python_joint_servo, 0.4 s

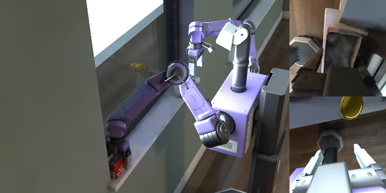R joints 149 61 71 125 87 126 -161, 328 -205 232, 0 0 -100, 0 -100 0, 94. L joints 146 -12 -28 110 44 -53 63, 460 384 29, 0 8 -100, 100 -3 0, 85. Torso joints 584. Camera -305 1462 1240, 41 -73 -55, -89 -46 -5
right.servo_j([2.596, 1.063, 1.235, 2.185, 1.511, 2.208, -2.812])
right.gripper.move(0.094)
left.servo_j([2.544, -0.209, -0.493, 1.919, 0.761, -0.922, 1.096])
left.gripper.move(0.085)
torso.move(0.584)

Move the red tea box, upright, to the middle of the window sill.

right.servo_j([2.595, 1.062, 1.235, 2.184, 1.511, 2.207, -2.811])
left.servo_j([2.530, -0.204, -0.489, 1.916, 0.761, -0.909, 1.092])
left.gripper.move(0.079)
